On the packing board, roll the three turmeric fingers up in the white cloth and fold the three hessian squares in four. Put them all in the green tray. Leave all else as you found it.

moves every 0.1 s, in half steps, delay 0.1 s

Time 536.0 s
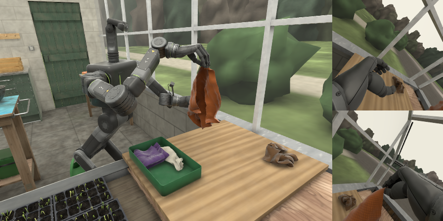C521 R545533471565574483569433473000t515539625i522551626m504547626r488547622l472549609e456559434 L550597516571517432431500428050t515486625i521420626m504420625r487420622l473419609e505616602

hold
hold
hold
hold
hold
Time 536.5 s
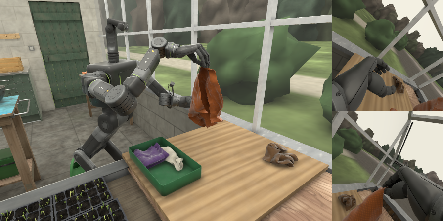C521 R545533471565574483569433473000t515539625i522551626m504547626r488547622l472549609e456559434 L550597516571517432431500428050t515486625i521420626m504420625r487420622l473419609e505616602

hold
hold
hold
hold
hold
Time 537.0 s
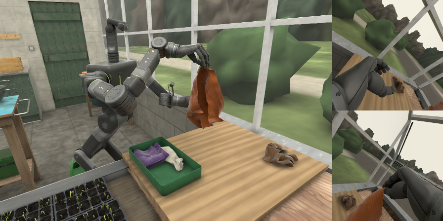C521 R545533471565574483569433473000t515539625i522551626m504547626r488547622l472549609e456559434 L550597516571517432431500428050t515486625i521420626m504420625r487420622l473419609e505616602

hold
hold
hold
hold
hold
